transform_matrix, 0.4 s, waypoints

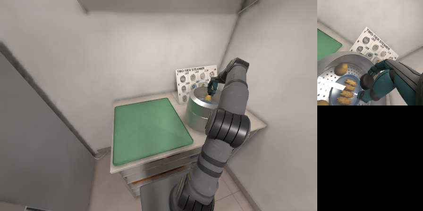R 463 -324 262, 0 2 -100, 94 -33 -1, 51, tips 12 8 105, 18 71 106, 3 71 105. Base. Camera 21 135 618, 73 -21 -65, -27 -96 0
matrix: 0.333 0.943 0.002 0.463 0.943 -0.333 0.025 -0.324 0.024 -0.006 -1.000 0.262; gripper: 0.051; thumb: 0.012 0.008 0.105; index: 0.018 0.071 0.106; middle: 0.003 0.071 0.105
base: 0.000 0.000 0.000

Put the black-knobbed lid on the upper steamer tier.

matrix: 0.333 0.943 0.002 0.451 0.943 -0.333 0.025 -0.314 0.024 -0.006 -1.000 0.307; gripper: 0.068; thumb: 0.012 -0.002 0.105; index: 0.018 0.080 0.106; middle: 0.003 0.080 0.105
